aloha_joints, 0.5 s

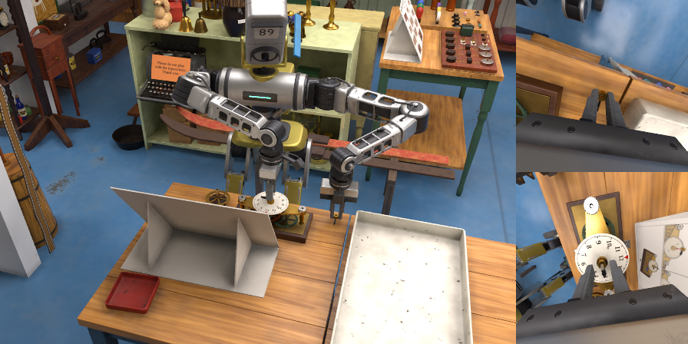R joints 113 -6 -109 74 -62 78 -15, 424 93 126, 0 0 -100, 100 -4 0, 29. L joints 95 70 -105 119 86 -80 50, 370 294 26, 0 0 -100, -1 100 0, 15. Torso joints 303. Base. Camera 1556 278 1049, -79 -16 -59, -19 98 0
[1.659, 1.226, -1.826, 2.084, 1.510, -1.403, 0.867, 0.13, 1.972, -0.106, -1.897, 1.285, -1.075, 1.361, -0.259, 0.26, 0.303, 0.000, 0.000, 0.000]

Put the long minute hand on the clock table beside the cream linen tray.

[1.630, 1.218, -1.836, 2.076, 1.484, -1.374, 0.871, 0.25, 1.950, -0.107, -1.912, 1.295, -1.093, 1.335, -0.251, 0.00, 0.303, 0.000, 0.000, 0.000]
